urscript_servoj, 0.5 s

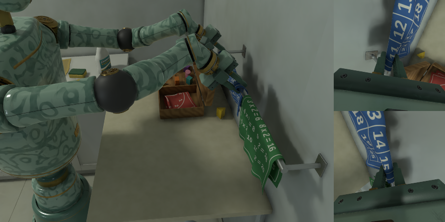R joints 106 12 -102 68 77 -70 -1, 706 -64 333, 77 0 -64, 64 -1 77, 19. L joints 76 18 -50 76 57 -94 -23, 707 145 335, 76 -2 -65, -65 1 -76, 19. Torso joints 401. Base. Camera 437 -788 805, 4 80 -60, 100 -8 -4
servoj([1.8441, 0.2161, -1.7862, 1.1924, 1.3520, -1.2291, -0.0200]) # right
rq_move(211) # right
servoj([1.3263, 0.3128, -0.8701, 1.3274, 0.9999, -1.6346, -0.3936]) # left
rq_move(212) # left
set_torso([0.401])
set_base([0.000, 0.000, 0.0000])

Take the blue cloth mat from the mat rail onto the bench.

servoj([1.8595, 0.2300, -1.7843, 1.2322, 1.3615, -1.2533, 0.0052]) # right
rq_move(218) # right
servoj([1.3253, 0.3221, -0.8634, 1.3633, 1.0169, -1.6703, -0.3714]) # left
rq_move(218) # left
set_base([0.000, 0.000, 0.0005])
